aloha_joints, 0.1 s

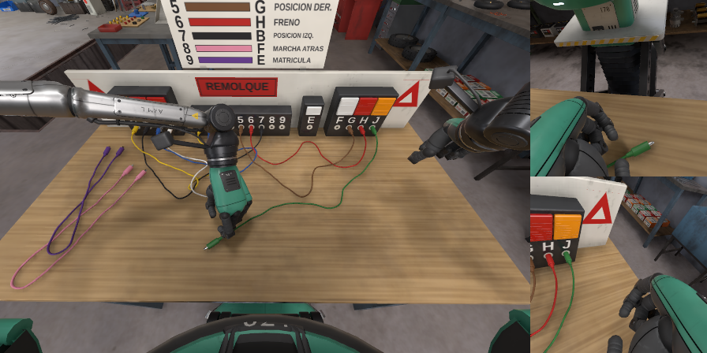R joints 115 92 -108 136 -129 81 -78, 436 -348 138, 20 16 -97, 64 -77 0, 13, tips 17 27 106, 17 67 108, 6 43 74, -10 40 66, -21 39 60. L joints 107 34 -117 106 -47 82 99, 301 108 56, -20 32 -93, 83 55 2, 13, tips 17 -28 106, 17 -67 108, 6 -43 74, -10 -40 66, -22 -39 60. Torso joints 255. Base. Head 0 46. Camera 128 1 451, 61 0 -79, 0 -100 0
[1.861, 0.596, -2.038, 1.844, -0.821, 1.438, 1.735, 0.13, 0.017, -0.028, 0.106, 0.017, -0.067, 0.108, 0.006, -0.043, 0.074, -0.010, -0.040, 0.066, -0.022, -0.039, 0.060, 1.999, 1.612, -1.892, 2.369, -2.257, 1.406, -1.366, 0.13, 0.017, 0.027, 0.106, 0.017, 0.067, 0.108, 0.006, 0.043, 0.074, -0.010, 0.040, 0.066, -0.021, 0.039, 0.060, 0.255, 0.000, 0.000, 0.000, 0.000, 0.799]

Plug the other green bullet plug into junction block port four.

[1.838, 0.639, -2.057, 1.902, -0.829, 1.378, 1.769, 0.13, 0.017, -0.028, 0.106, 0.017, -0.067, 0.108, 0.006, -0.043, 0.074, -0.010, -0.040, 0.065, -0.021, -0.039, 0.060, 1.999, 1.610, -1.892, 2.367, -2.257, 1.406, -1.365, 0.13, 0.018, 0.027, 0.106, 0.017, 0.066, 0.108, 0.006, 0.044, 0.074, -0.010, 0.040, 0.066, -0.021, 0.039, 0.059, 0.255, 0.000, 0.000, 0.000, 0.000, 0.798]
